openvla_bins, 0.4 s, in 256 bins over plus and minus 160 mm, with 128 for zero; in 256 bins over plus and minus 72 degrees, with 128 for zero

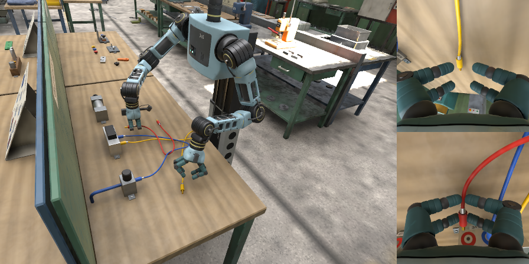R -323 -16 1180, -8 80 60, 35 59 -73, 2, tips 19 -8 110, 19 10 110, -19 12 108, -19 -12 108. L -45 184 934, -28 92 26, 95 23 23, 26, tips 19 21 109, 19 -21 109, -19 -21 109, -19 21 109. Base. Camera 757, 8 -80 -60

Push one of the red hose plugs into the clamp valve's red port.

121 132 127 128 123 124 0 128 128 128 128 128 128 128 128 128 128 128 128 128 128 128 128 128 128 59 128 128 128 128 128 128 128 128 128 128 128 128 128 128 128
